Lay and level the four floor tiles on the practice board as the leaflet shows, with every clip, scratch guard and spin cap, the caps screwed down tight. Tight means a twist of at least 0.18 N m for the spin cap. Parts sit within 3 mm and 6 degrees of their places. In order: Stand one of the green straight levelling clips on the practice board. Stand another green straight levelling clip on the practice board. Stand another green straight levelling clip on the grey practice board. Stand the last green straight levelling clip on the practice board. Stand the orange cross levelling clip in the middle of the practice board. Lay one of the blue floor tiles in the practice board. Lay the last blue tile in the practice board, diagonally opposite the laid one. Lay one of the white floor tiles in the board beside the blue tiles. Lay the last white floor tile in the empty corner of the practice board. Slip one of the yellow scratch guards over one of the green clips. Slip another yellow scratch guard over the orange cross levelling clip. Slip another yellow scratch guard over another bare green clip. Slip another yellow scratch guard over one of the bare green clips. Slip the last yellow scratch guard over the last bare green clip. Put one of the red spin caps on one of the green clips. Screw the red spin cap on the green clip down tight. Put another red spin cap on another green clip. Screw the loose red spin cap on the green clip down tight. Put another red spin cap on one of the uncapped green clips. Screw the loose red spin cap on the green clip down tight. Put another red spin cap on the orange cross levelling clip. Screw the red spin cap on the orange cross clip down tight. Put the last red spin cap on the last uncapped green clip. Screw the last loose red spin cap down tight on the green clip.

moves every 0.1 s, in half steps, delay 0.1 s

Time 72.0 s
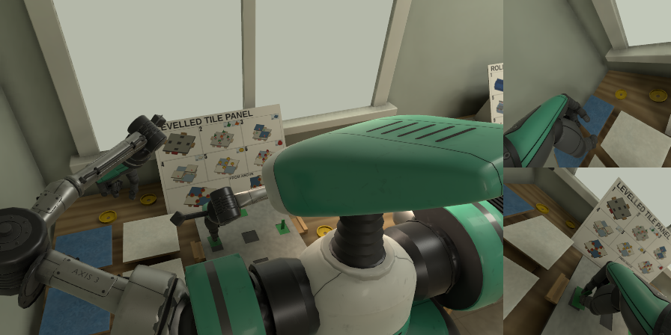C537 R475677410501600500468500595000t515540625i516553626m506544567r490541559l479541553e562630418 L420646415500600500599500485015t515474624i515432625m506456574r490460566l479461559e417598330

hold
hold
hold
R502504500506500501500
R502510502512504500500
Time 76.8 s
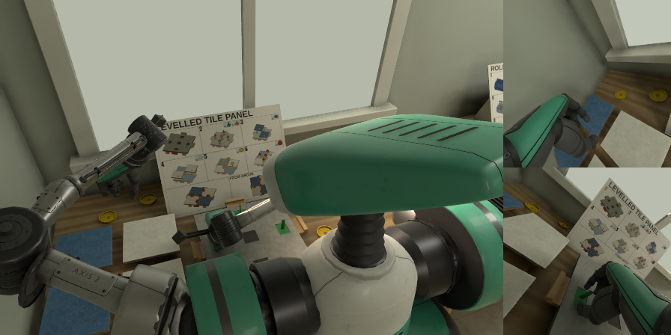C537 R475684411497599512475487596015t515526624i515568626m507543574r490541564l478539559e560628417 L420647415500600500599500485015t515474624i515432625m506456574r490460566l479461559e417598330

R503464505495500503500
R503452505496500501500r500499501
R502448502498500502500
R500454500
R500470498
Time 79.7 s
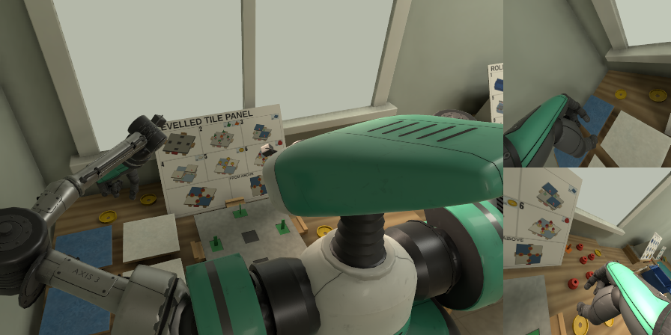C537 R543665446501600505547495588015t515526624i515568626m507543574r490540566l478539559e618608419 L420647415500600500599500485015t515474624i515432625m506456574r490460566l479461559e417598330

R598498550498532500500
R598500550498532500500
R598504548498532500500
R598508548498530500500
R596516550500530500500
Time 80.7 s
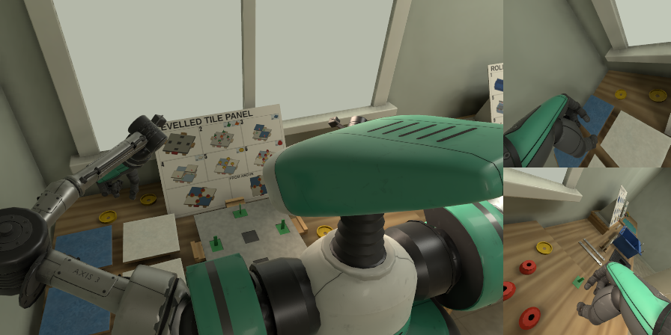C537 R594674472501600500587499550015t515526624i515568626m507543574r490540566l478539559e638614407 L420647415500600500599500485015t515474624i515432625m506456574r490460566l479461559e417598330

R572538537500522500500
R556530525500518500500
R530516514500510500500
R509504504502504500500
hold
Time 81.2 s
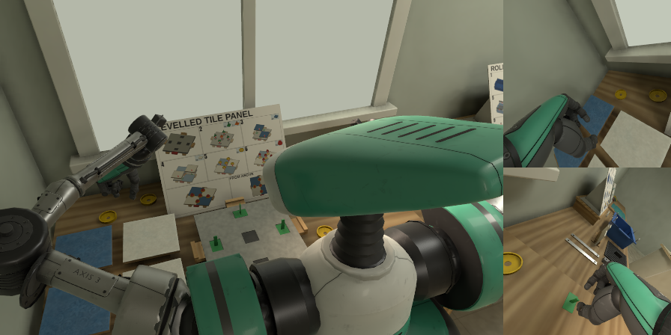C537 R608682479500600499593500536015t515526624i515568626m507543574r490540566l478539559e639616407 L421646415500600500599500485015t515474624i515432625m506456574r490460566l479461559e417598330

hold
hold
hold
R500518498
R501538496
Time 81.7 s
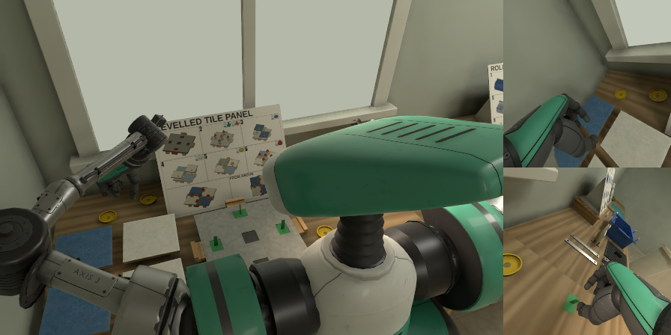C537 R608683479500600500593500536015t515526624i515568626m507543574r490540566l478539559e639616407 L420647415500600500599500485015t515474624i515432625m506456574r490460566l479461559e417598330

R501548494
R501546496
R501542496500498500500
R500536498
R500522498
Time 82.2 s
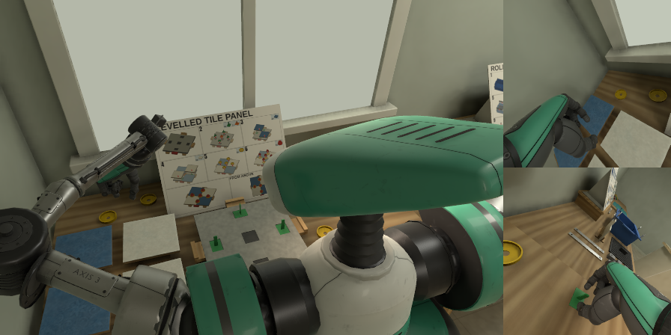C537 R608694478500600500593500536015t515526624i515568626m507543574r490540566l478539559e638620407 L421647415500600500599500485015t515474624i515432625m506456574r490460566l479461559e417598330

hold
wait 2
Rt500504500i500493500
hold
Rt500504500i501493499
Rt500504500i501493499
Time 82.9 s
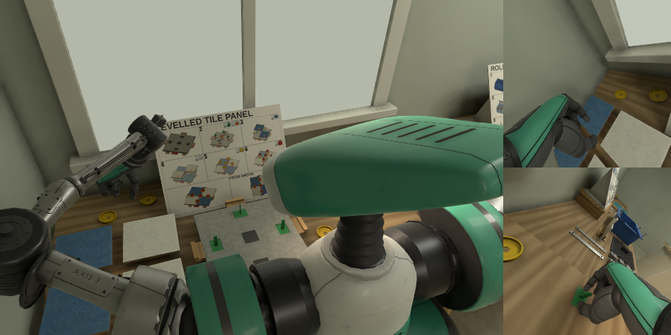C537 R608695478500600500593500536009t515529624i515562626m507543574r490540566l478539559e638620408 L420647415500600500599500485015t515474624i515432625m506456574r490460566l479461559e417598330

Ri501494500
Rt500504500
Rt500504500i500496500
Rt500504500i501495500
Rt500504500i501495500
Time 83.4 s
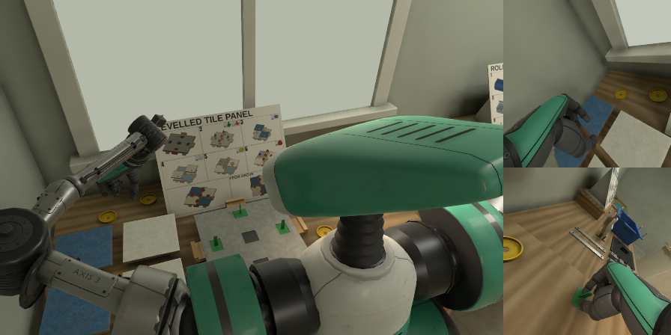C537 R608695478500600500593500536000t515535624i516555626m507543574r490540566l478539559e638620408 L420647415500600500599500485015t515474624i515432625m506456574r490460566l479461559e417598330

Rt500504500
Rt500504500
Rt500503499i500495499
R500500500t501505498i501492497m500500497r500500497l501500498
Rt500504498
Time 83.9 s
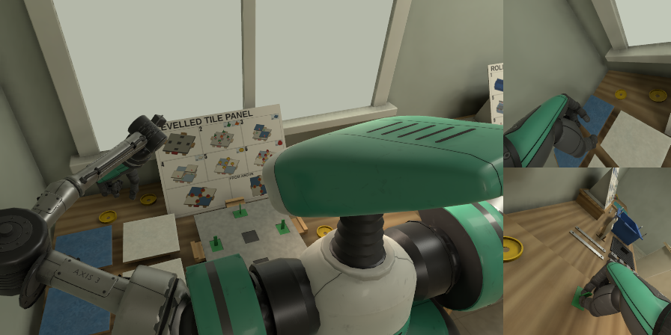C537 R608695478500600500593500536000t515537625i517551626m507544574r490540566l478539559e638620408 L420647415500600500599500485015t515474624i515432625m506456574r490460566l479461559e417598330

Rt501507498m500500497r500500497l501500497
Ri501497499m500500497r500500497
R500486500i500498499m500500497l500500498
R500462500m500500497r500501498l500501498
R486442489
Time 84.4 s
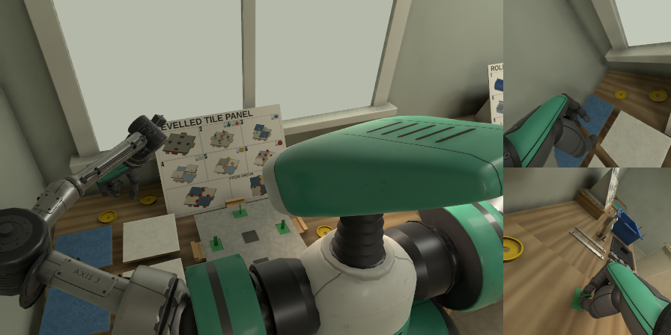C537 R608693478500600500593500536000t515536625i517548625m507544569r490540561l479539555e639619407 L420647415500600500599500485015t515474624i515432625m506456574r490460566l479461559e417598330

R463438470m500501498r500501498
R440452451500502500500e493480505
R423474438
R414490432
R412498429
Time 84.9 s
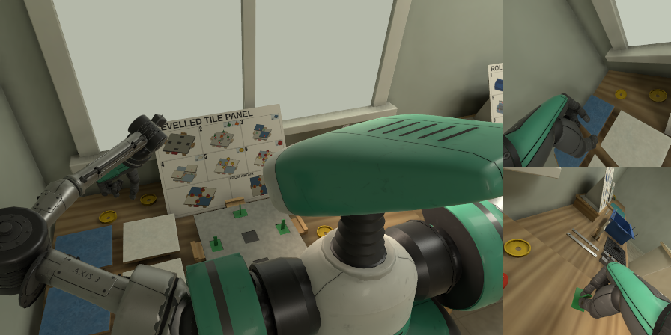C537 R595682467500600501593500536000t515536625i517548625m507545567r490541559l479540554e637616408 L420646415500600500599500485015t515474624i515432625m506456574r490460566l479461559e417598330

R414498432
R412496431498502502500
R412496429e449480533
R410496429e434458536
R412496431e424446534
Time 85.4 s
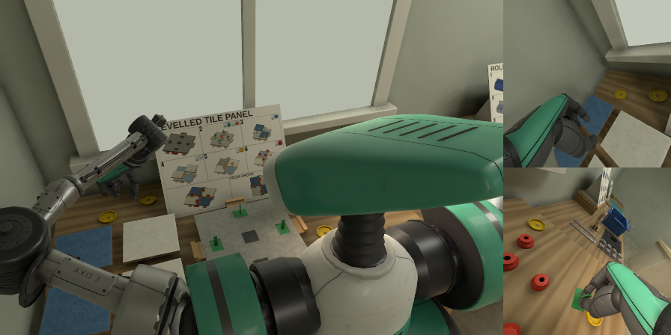C537 R572681449500600500594500535000t515536625i517548625m507545567r490541559l479540554e625612416 L421647415500600500599500485015t515474624i515432625m506456574r490460566l479461559e417598330

R412496429e413444529
R412496429498502500500e405442524
R412496429
R412496429
R412496429
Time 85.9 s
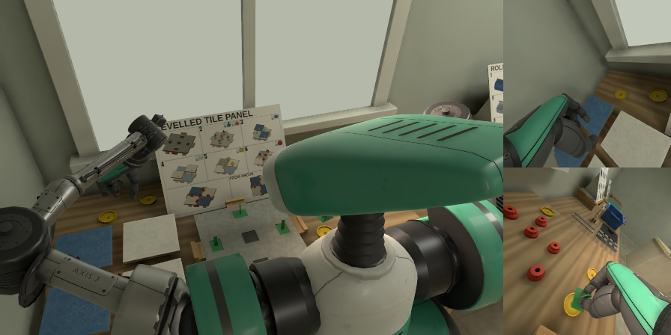C537 R550680431500600500594499534000t515536625i517548625m507545567r490541559l479540554e601602422 L420647415500600500599500485015t515474624i515432625m506456574r490460566l479461559e417598330

R412496429500502502500
R412498429
R412496429
R412496429498500500500
R414496430498502500500
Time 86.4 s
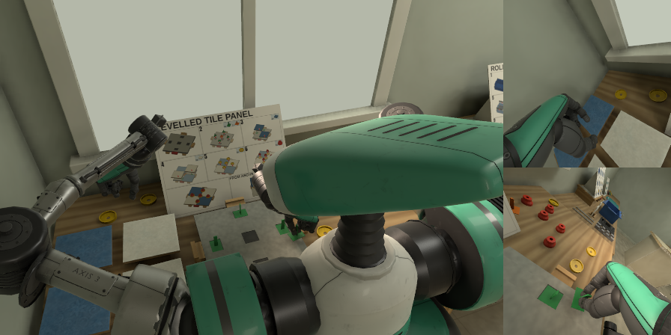C537 R527679412500600501594500534000t515536625i517548625m507545567r490541559l479540554e576605422 L420647415500600500599500485015t515474624i515432625m506456574r490460566l479461559e417598330

R416496430
R425496438
R437498449e437528477
R458498467e462534486
R482498486e485520495
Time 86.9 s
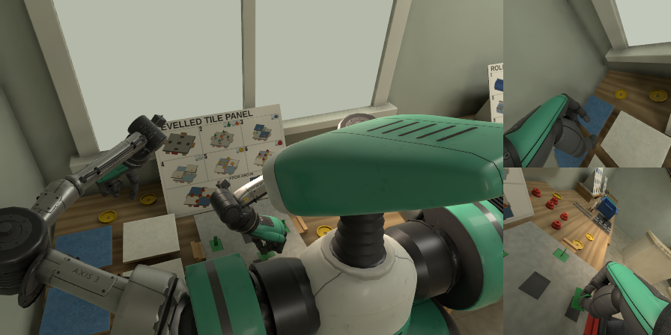C537 R508678396501600500594499533000t515536625i517548625m507545567r490541559l479540554e557611416 L420647415500600500599500485015t515474624i515432625m506456574r490460566l479461559e417597330

R498500498e502508502
hold
hold
R502504500498504498500
R504510501497510495500
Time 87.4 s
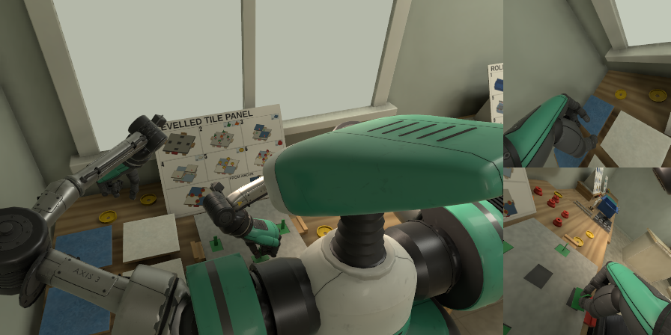C537 R507678396500600500595500533000t515536625i517548625m507545567r490541559l479540554e557612416 L420646415500600500599500485015t515474624i515432625m506456574r490460566l479461559e417598330

R506516501493514493500
R508520502491516492500
R508518502491516492500
R508514502493512495500
R504512501496506497500
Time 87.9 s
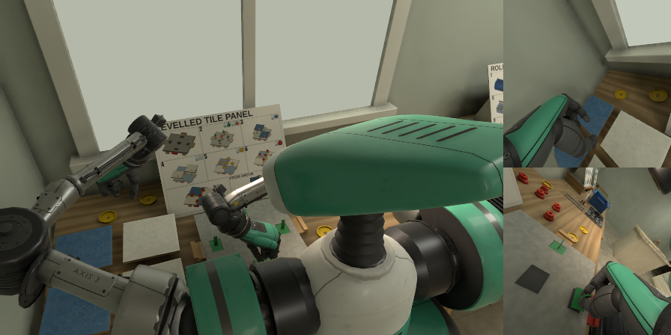C537 R508682396506600493598495520000t515536625i517548625m507545567r490541559l479540554e557616417 L420647415500600500599500485015t515474624i515432625m506456574r490460566l479461559e417598330

R502510500
R500508500
R498506500
R496504501
R493502503
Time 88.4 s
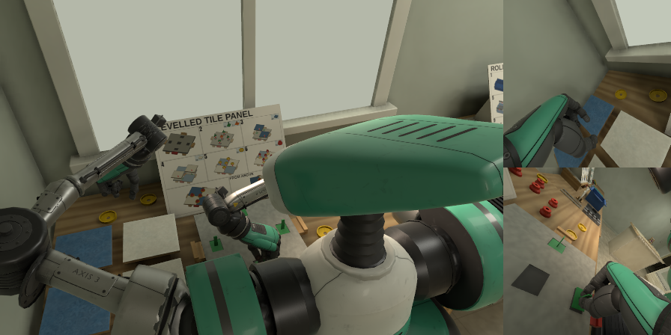C537 R509684396507599492598494519000t515536625i517548625m507545567r490541559l479540554e556617416 L421646415500600500599500485015t515474624i515432625m506456574r490460566l479461559e417598330

R491502504
hold
R498504500505500507500e509512504
R503504496509500514500
R504504499508500512500
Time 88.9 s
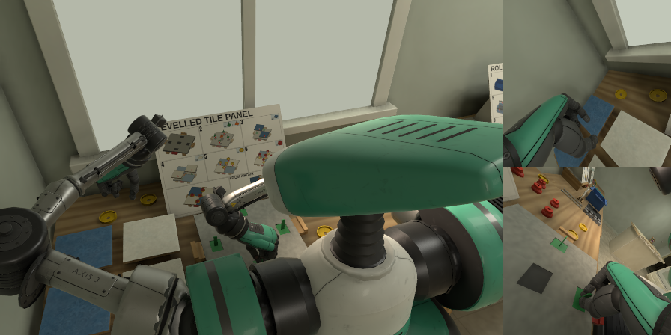C537 R507685396504600494598497519000t514536625i517549625m507545567r490541559l479540554e557619417 L420646415500600500599500485015t515474624i515432625m506456574r490460566l479461559e417597330

R502502500
hold
hold
Rt501507498i500498499l500500499
Rt501502500i500499500l500500499
Rt500499500i500501500l500500501
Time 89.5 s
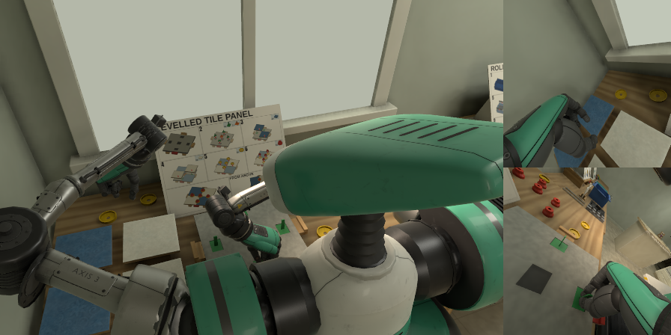C537 R508685396500600496598501519000t514536625i517548625m507545567r490541559l478540554e558618417 L421647415500600500599500485015t515474624i515432625m506456574r490460566l479461559e417598330

Rt500499500i500502501l500500501
Rt500498500
Rt500498500i499503501
Rt501495499i499508501m500500501r500500501
Rt501491499i497519501m500499504r500500503l500500502
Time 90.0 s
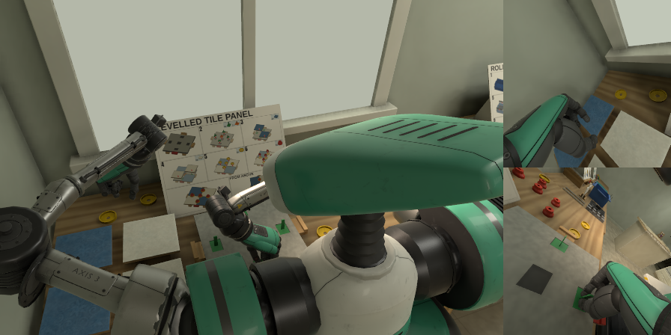C537 R508685396500600496598500519001t514532625i517552626m507545567r490541559l478540554e558618417 L420647415500600500599500485015t515474624i515432625m506456574r490460566l479461559e417598330

Rt500490500i498516500m500499505r500500504
Rt500494500i499512499m500499505
Rt500499500i500506499r500500502l500500502
Rt500503500m500500502r500500502
Ri500500499r500500502
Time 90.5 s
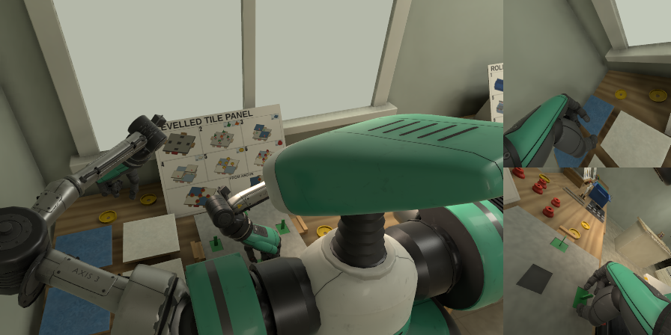C537 R508685396500600496598500519015t515525624i515568625m507543573r490541564l478540558e558618417 L420647415500600500599500485015t515474624i515432625m506456574r490460566l479461559e417598330

Rl501500501
R500498500m499500501r500499501
R502486498502500502500i500500501e502478500
R505470497503500505500l500499501e506456501
R507454497505500505500e508440500
R505446497e507436495
